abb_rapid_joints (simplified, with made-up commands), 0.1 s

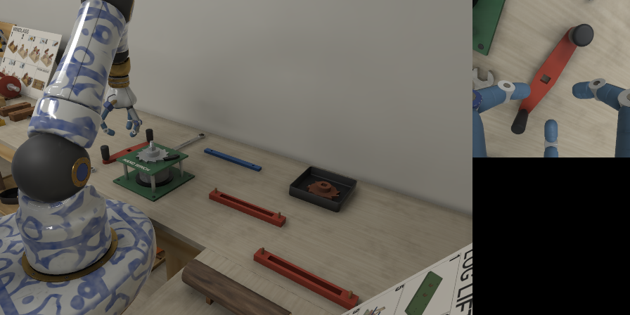R joints -32 42 28 86 -21 58 -35, 392 410 71, 0 0 -100, -18 98 0, 57, tips 0 -36 138, 32 18 137, -32 18 138. Torso joints 534. Base. Camera -86 -556 517, 63 63 -46, 71 -70 3
MoveAbsJ [-32.2,41.8,28.1,85.5,-21.3,58.1,-34.9], v10, fine, tool0;
g_MoveTo 56.9;
Set_thumb [0.0,-36.4,137.7];
Set_index [31.8,18.1,137.4];
Set_middle [-31.6,18.0,138.1];
Set_torso [534.4];
Set_base [0.0,0.0,0.0];

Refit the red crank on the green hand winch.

MoveAbsJ [-32.7,43.7,26.9,86.9,-22.2,54.5,-33.2], v150, fine, tool0;
g_MoveTo 56.3;
Set_thumb [0.0,-36.0,137.3];
Set_index [31.2,17.6,137.0];
Set_middle [-31.6,17.9,137.7];
Set_base [0.1,0.0,0.0];
